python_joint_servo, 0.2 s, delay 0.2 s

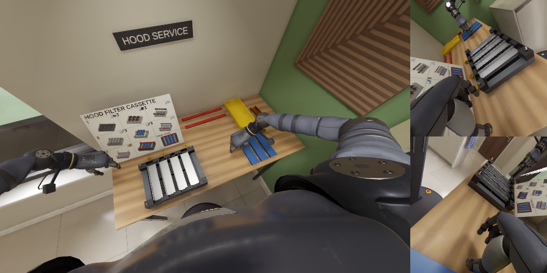R joints 39 63 -76 88 112 -50 -93, 390 -298 55, 0 0 -100, -7 100 0, 32, tips 15 14 124, 15 79 126, 6 44 74, -10 40 66, -22 39 60. L joints 69 69 -102 90 126 -48 -89, 438 329 137, 0 0 -100, -7 100 0, 40, tips 15 -9 124, 15 -84 126, 6 -44 74, -10 -40 66, -21 -39 60. Torso joints 930. Base. Head -18 58. Camera 116 -21 747, 50 -16 -85, -31 -95 0
right.servo_j([0.678, 1.099, -1.331, 1.535, 1.957, -0.873, -1.625])
right.gripper.move(0.032)
right.move_thumb(0.015, 0.014, 0.124)
right.move_index(0.015, 0.079, 0.126)
right.move_middle(0.006, 0.044, 0.074)
right.move_ring(-0.010, 0.040, 0.066)
right.move_little(-0.022, 0.039, 0.060)
left.servo_j([1.199, 1.198, -1.776, 1.567, 2.201, -0.845, -1.554])
left.gripper.move(0.040)
left.move_thumb(0.015, -0.009, 0.124)
left.move_index(0.015, -0.084, 0.126)
left.move_middle(0.006, -0.044, 0.074)
left.move_ring(-0.010, -0.040, 0.066)
left.move_little(-0.021, -0.039, 0.060)
torso.move(0.930)
base.move(0.000, 0.000, 0.000)
head.move(-0.315, 1.013)

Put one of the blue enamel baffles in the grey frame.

right.servo_j([0.636, 1.125, -1.261, 1.359, 2.067, -0.990, -1.839])
right.gripper.move(0.033)
right.move_ring(-0.010, 0.040, 0.065)
right.move_little(-0.021, 0.039, 0.059)
left.servo_j([1.199, 1.198, -1.775, 1.566, 2.202, -0.846, -1.556])
left.gripper.move(0.039)
left.move_middle(0.006, -0.044, 0.073)
head.move(-0.318, 1.011)
